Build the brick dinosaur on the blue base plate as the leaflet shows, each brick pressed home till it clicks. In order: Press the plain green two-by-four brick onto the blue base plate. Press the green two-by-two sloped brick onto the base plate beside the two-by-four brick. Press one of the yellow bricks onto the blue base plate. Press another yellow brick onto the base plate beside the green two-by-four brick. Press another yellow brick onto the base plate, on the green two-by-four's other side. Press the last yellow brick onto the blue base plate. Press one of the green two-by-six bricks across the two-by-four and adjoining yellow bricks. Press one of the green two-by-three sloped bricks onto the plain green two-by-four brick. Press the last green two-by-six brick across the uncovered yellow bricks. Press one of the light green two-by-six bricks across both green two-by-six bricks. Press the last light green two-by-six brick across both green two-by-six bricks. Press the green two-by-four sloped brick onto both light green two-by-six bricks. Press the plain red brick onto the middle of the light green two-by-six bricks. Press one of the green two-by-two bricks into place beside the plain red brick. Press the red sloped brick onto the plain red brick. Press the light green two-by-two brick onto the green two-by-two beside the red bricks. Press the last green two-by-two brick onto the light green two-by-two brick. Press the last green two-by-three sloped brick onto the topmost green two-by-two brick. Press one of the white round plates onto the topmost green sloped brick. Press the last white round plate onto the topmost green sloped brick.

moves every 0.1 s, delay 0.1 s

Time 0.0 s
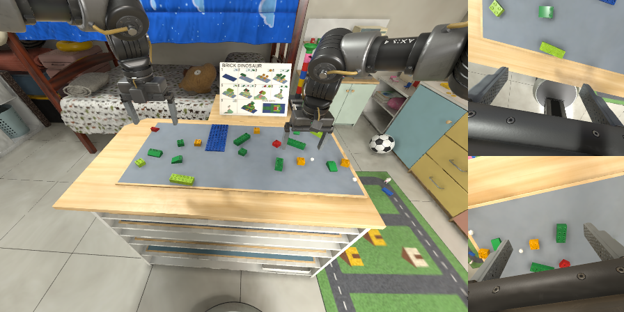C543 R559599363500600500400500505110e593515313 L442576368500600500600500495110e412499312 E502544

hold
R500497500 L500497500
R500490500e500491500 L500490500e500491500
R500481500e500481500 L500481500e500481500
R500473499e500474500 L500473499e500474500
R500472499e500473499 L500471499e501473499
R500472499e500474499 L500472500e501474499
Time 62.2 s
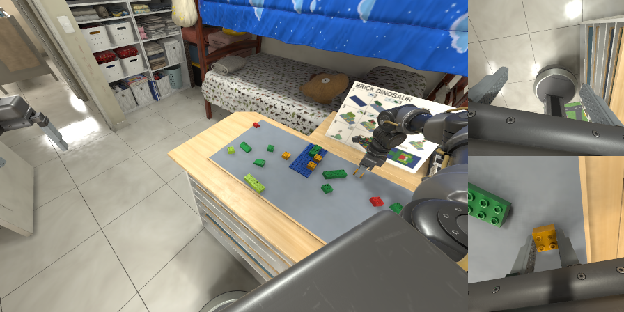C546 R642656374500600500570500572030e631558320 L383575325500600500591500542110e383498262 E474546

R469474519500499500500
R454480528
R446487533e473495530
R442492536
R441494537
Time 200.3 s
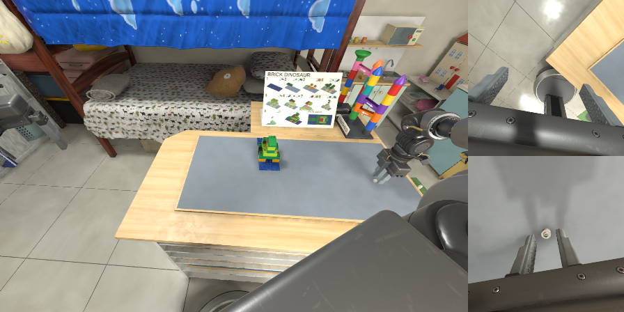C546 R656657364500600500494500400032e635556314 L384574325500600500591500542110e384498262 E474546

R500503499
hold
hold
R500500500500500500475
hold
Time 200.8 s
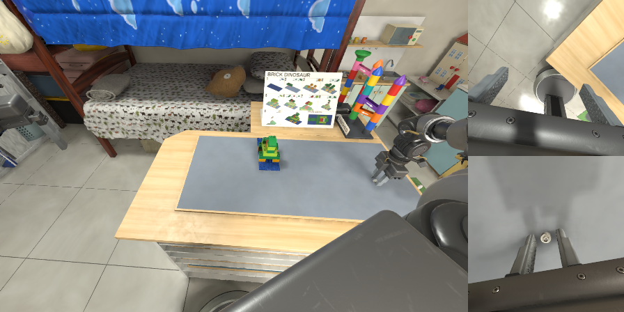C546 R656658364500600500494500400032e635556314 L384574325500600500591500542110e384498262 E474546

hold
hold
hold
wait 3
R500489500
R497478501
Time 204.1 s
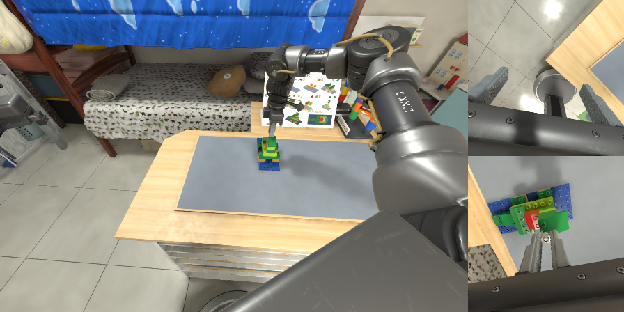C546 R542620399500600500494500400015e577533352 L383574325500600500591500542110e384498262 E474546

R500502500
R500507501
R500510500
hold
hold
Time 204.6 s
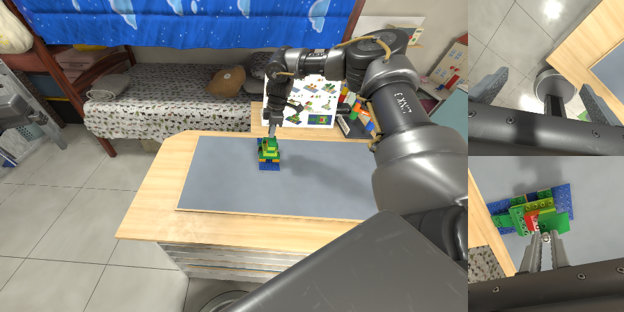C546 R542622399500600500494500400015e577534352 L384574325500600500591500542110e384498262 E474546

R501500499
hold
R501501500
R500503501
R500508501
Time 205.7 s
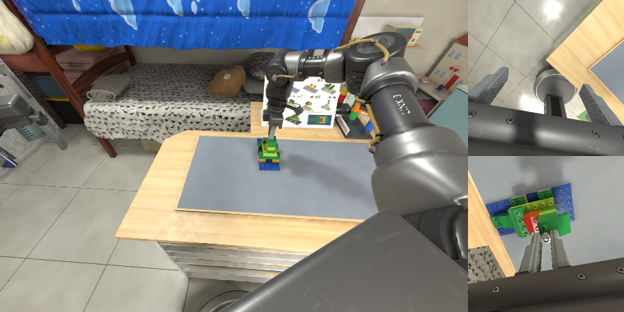C546 R542623399500600501494501400015e577535353 L384574325500600500591500542110e384498263 E474546

R500500500
hold
hold
R500499499
hold
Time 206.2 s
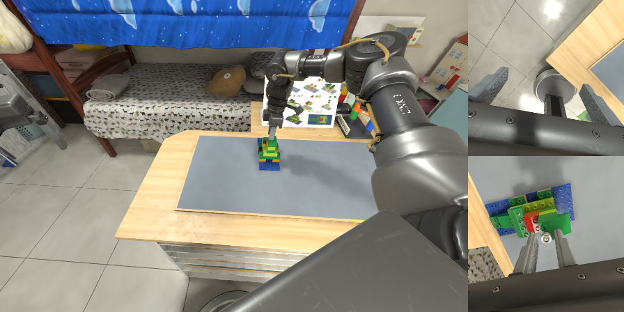C546 R542623399500600500494500400026e577535352 L384574325500600500591500542110e384497262 E474546

hold
hold
hold
R500489500
R504479500
R522478501500497500500
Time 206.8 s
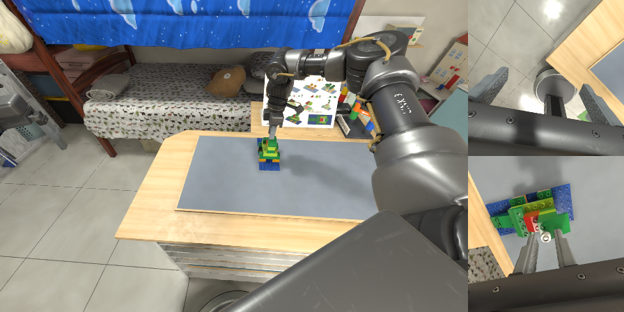C546 R542620399500600500494500400026e578533352 L384574325500600500591500542110e384498262 E474546

R545486501500493500506
R565496501500490500500e542495486
R574502500500488500500e545498484
R576507498500488500500e544503483
R574508495500487500500e542506482
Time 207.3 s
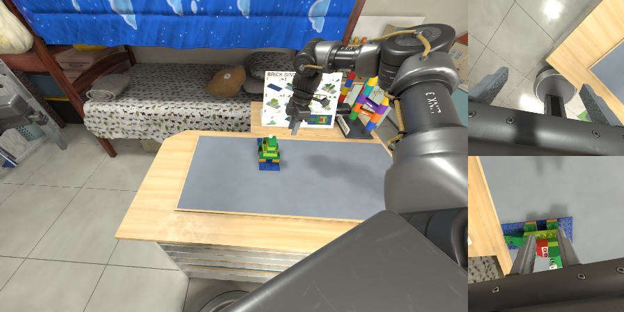C546 R570617399500600500510500401032e596531345 L383574325500600500591500542110e383498262 E474546

R574510492500487499500e540506480
R574510489500487499500e541511478
R574512486500487500500e540516477
R574513482500487500500
R573514479500486500500
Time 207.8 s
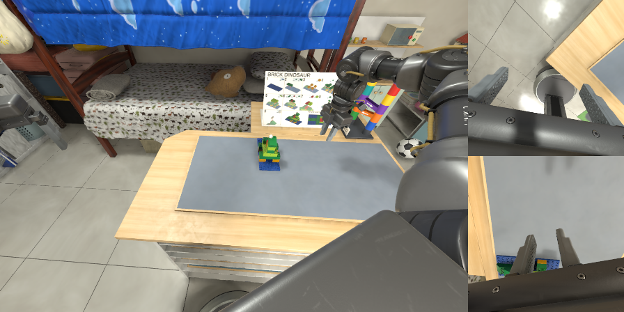C546 R606623392499600500531500405032e615536334 L384574325500600500591500542110e384497262 E474546

R570513476500486499500
R568514473500486499500e533521472
R567514470500486499500e532524471
R566516466500486500500e531524469
R565516463500486500500
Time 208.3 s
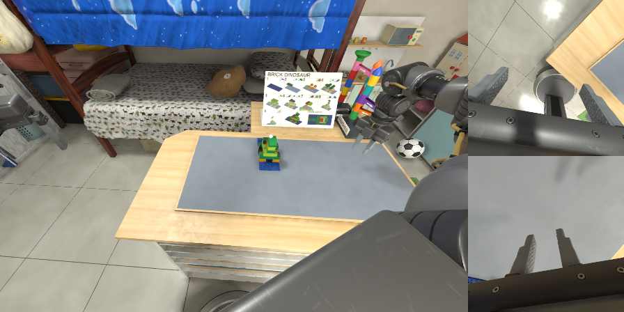C546 R639630379500600500552500415032e630546321 L384574325500600500591500542110e384498262 E474546

R562517460500486500500
R560516458500486499500
R556517454500486499500
R555518452500486499500
R553519449500487500500e516511469
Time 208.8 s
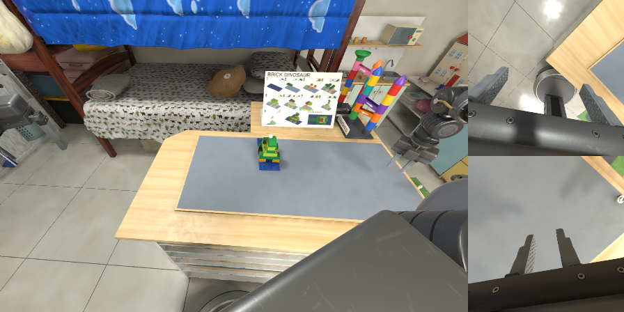C546 R665637360500600500569500427032e639553309 L384574325500600500591500542110e384498262 E474546

R550519449500487500500e513503472
R545518450500488499500
R539517455500489499500
R528515466500493499500
R516513479500495500500
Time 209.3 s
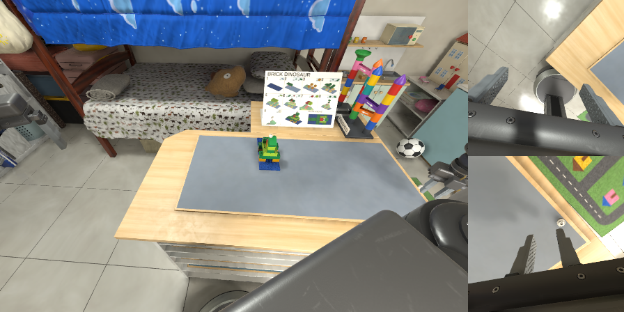C546 R687646335500600500582500443032e645556295 L384573325500600500591500542110e384497262 E474546

R507508489
R502504496
hold
hold
hold
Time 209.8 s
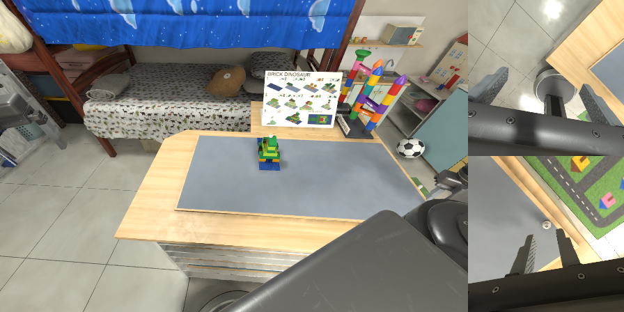C546 R689648333500600500583500445032e645556294 L384574325500600500591500542110e384497262 E474546

R503508502
R505517504500499500500
R505522504
R502520502
R500514499
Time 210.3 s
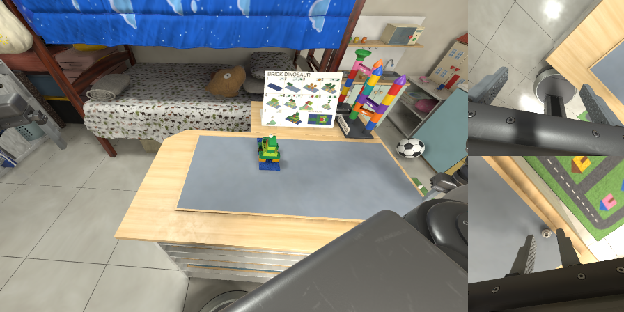C546 R690655334500600500584500445032e643558299 L384574325500600500591500542110e384497262 E474546

R499508499
R500504499
hold
hold
R500499500500500500475
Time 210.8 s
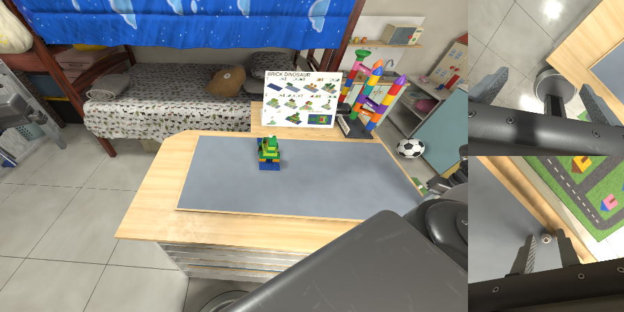C546 R690658333500600500584500445032e643558299 L384574325500600500591500542110e384497262 E474546

hold
hold
hold
hold
hold
Re500495500
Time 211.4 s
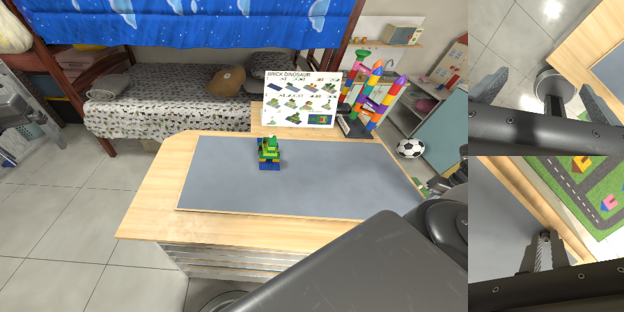C546 R690658333500600500584500445015e643558299 L384574325500600500591500542110e384497262 E474546

R500500500
hold
hold
Re500494500
Re500494500
Re500494500
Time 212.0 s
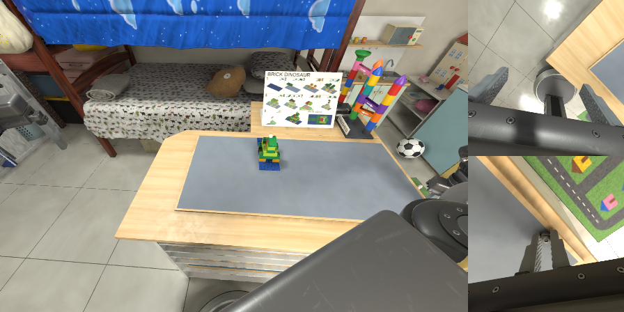C546 R690658334500600500584500445015e643557300 L384574325500600500591500542110e384497262 E474546

Re500494500
Re500494500
Re500493500
Re500493500
Re500493500
Re500493500
Re500493500
Re500493500
Re500493500
Re500493500
Re500493500
Re500493500
Re500493500
Re500493500
Re500493500
R500494500e501490498
R500484500e501475499
R489473504500502499500e491443515 Le500499500
R470464513501506500500
R445458525500510500500
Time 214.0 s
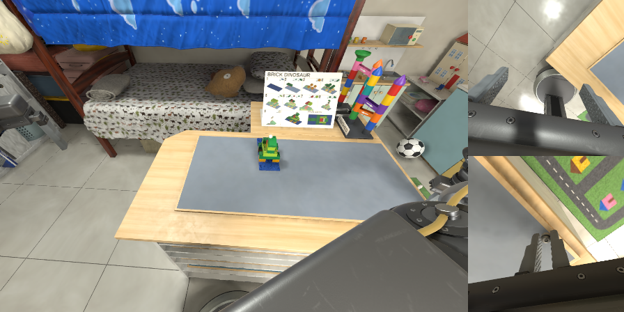C546 R691655332501600500582500443015e644551298 L383574325500600500591500542110e384497262 E474546

R417453541500513501500
R394453553500516501500
R381457559499517501500
R387466552499516501500
R411476538499515501500
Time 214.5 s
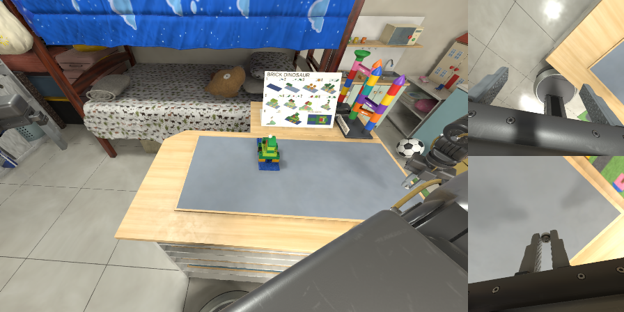C546 R655638350502600500567499426015e637526305 L384574325500600500591500542110e384497262 E474546

R431483529500515502500
R434484529500515501500e491502516
R432484529500514501500e487504522
R430483530500514500500e481501528
R429482531500515500500e474496533
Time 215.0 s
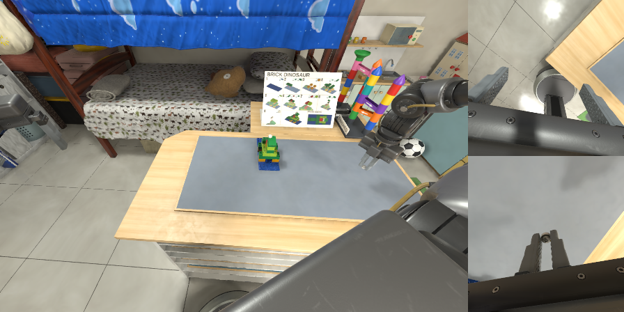C546 R622630364501600500548500412015e631526313 L383574325499600500591500542110e384497262 E474546

R429482532500515501500e464488538
R429484532500515501500
R429486531501514501500
R428486531501514501500
R428486531501514501500
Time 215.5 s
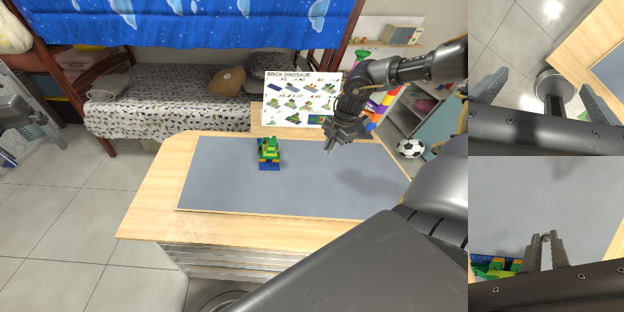C546 R589623379501600500525500403015e611519332 L384574325500600500591500542110e384497262 E474546

R428487531500515501500
R429488531500515501500
R433491529500514501500e446503525
R439493526501513501500e450507521
R452498520501510500500
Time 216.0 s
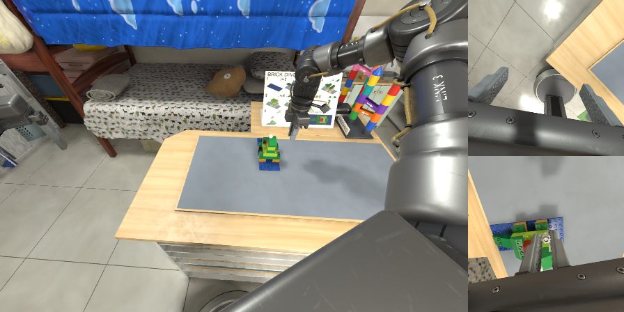C546 R556618394500600500501500400015e584518346 L384574325500600500591500542110e384497262 E474546

R466501515501507500500
R480503509500504500500
hold
hold
hold
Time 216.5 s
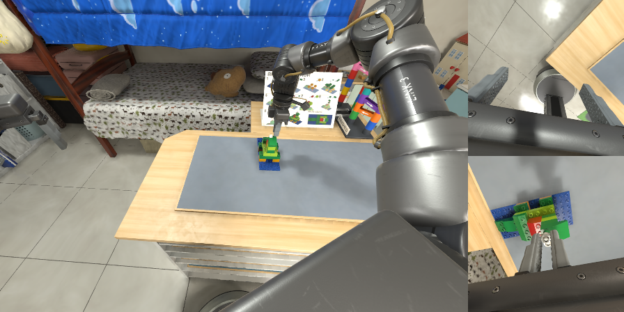C546 R547619398501600500494500400015e575520349 L384574325500600500591500542110e384497262 E474546

hold
hold
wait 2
R501499500
hold
hold
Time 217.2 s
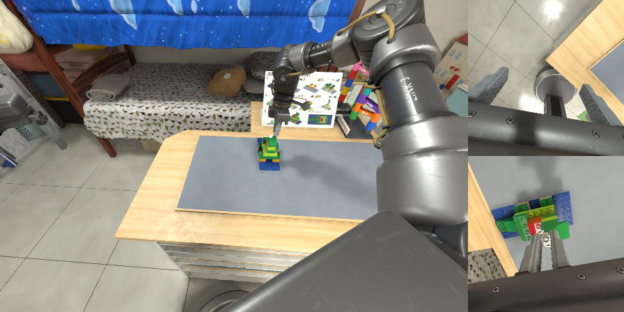C546 R547619398500600500494500400015e575520349 L384574325500600500591500542110e384497262 E474546

hold
R499507500
R498512500
R498512499
hold
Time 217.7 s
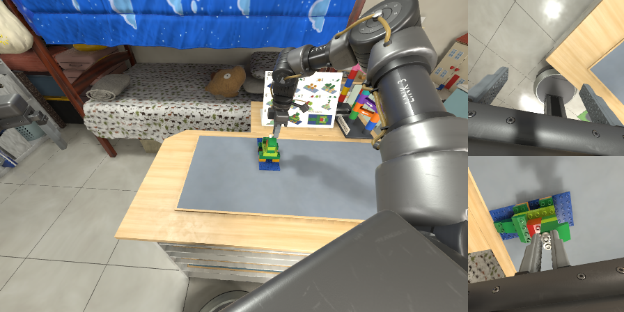C546 R546622398501600500494500400015e574522350 L384574325500600500591500542110e384497262 E474546

R500502500
R500502501
R500502500
R499503499
R500506499
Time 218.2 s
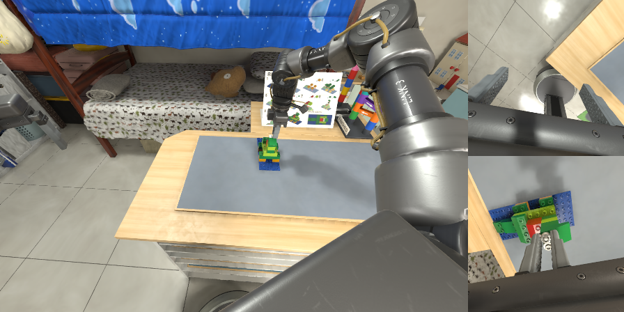C546 R546622399501600500494500400015e574522350 L384574325500600500591500542110e384497262 E474546

R501509499
R501509500
hold
hold
hold
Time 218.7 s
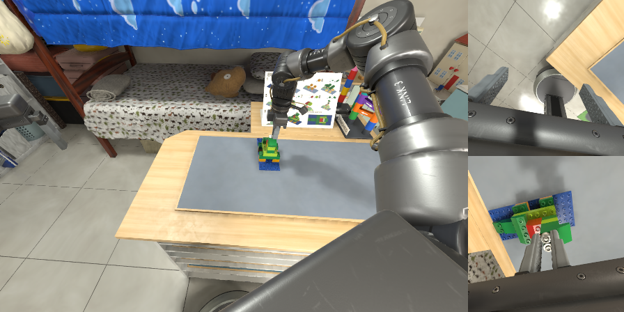C546 R546623399500600501494501400015e574523351 L384574325500600500591500542110e384497263 E474546

R501504500
R501500500500500500511
hold
hold
R500499499
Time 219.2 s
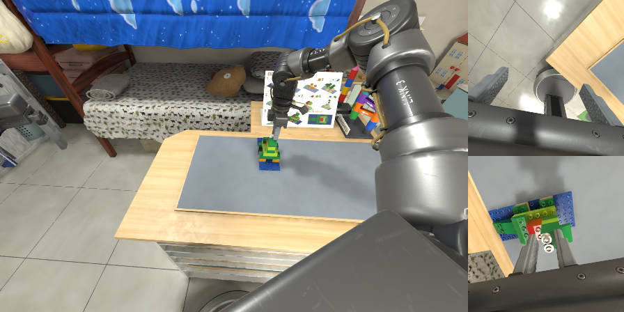C546 R546623398500600500494500400026e575523350 L384574325500600500591500542110e384497262 E474546

hold
hold
hold
R500490500
R502480497
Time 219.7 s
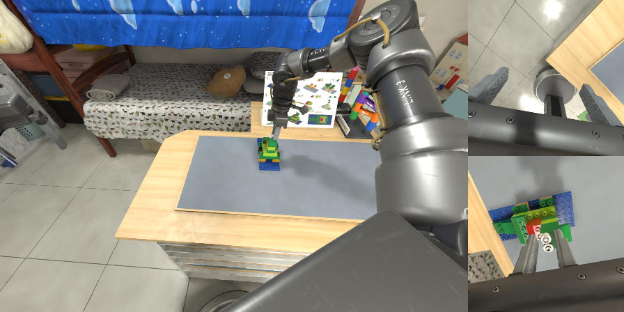C546 R546622398500600500494500400026e575522349 L384574325500600500591500542110e384497262 E474546

R513474485
R527478470499500500540
R539485458499501500540
R546493452499501500540
R544499453500500500540
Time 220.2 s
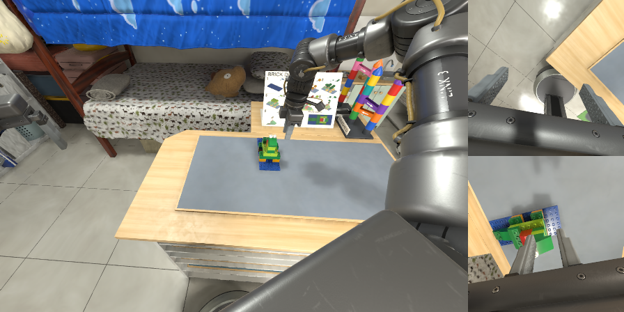C546 R557613387500600500494500400040e587515343 L384574325500600500591500542110e384497262 E474546

R539503458500500500533e553506474
R527505469
R517506480499500500500
R508505491
hold
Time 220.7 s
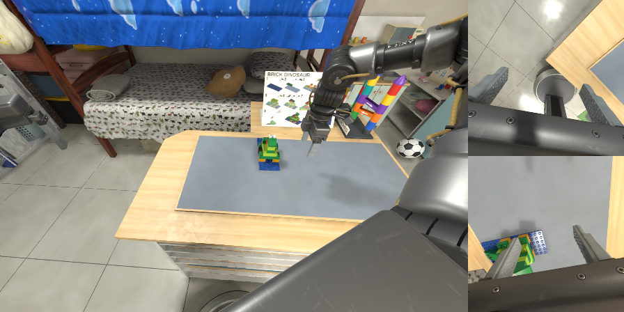C546 R571615370500600500494500400080e610517332 L383574325500600500591500542110e384497262 E474546

hold
hold
hold
hold
hold
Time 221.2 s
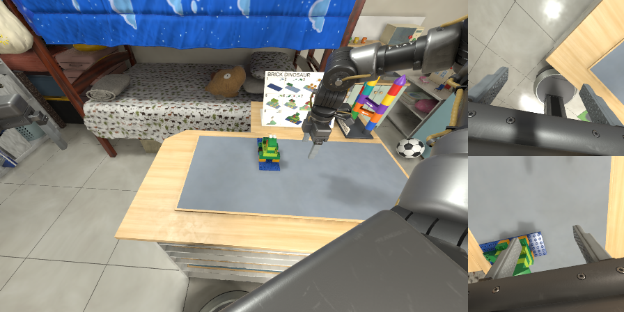C546 R571615370500600500494500400080e610517332 L384574325500600500591500542110e384497262 E474546

hold
hold
hold
hold
hold
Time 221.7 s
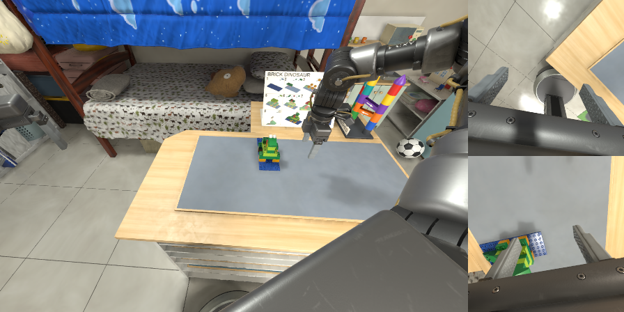C546 R571615370500600500494500400080e610517332 L384574325500600500591500542110e384497262 E474546

done
